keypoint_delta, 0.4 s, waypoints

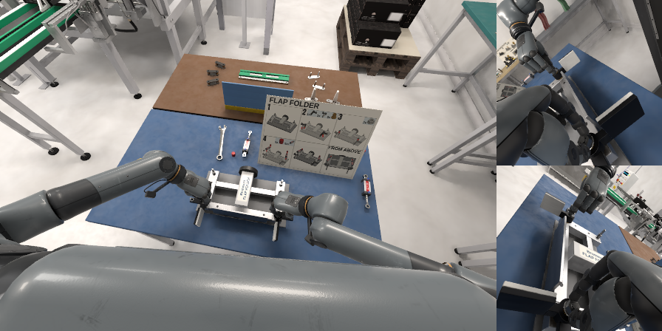R 110 691 206, -5 100 3, -84 -6 54, 1, tips 14 34 123, 25 59 125, 6 45 64, -13 42 57. L -166 692 256, 5 100 -1, -96 5 26, 1, tips 15 -34 123, 25 -59 124, 6 -44 65, -13 -42 57. Base. Head 4 60. Camera 778, 0 87 50, 100 0 0

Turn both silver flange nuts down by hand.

R498500495496500501522501511t508524491i498473487m500500500r500499501 L506500503506500501484500485t506476491i498522490m500499499r500500500 B500500500 E503499
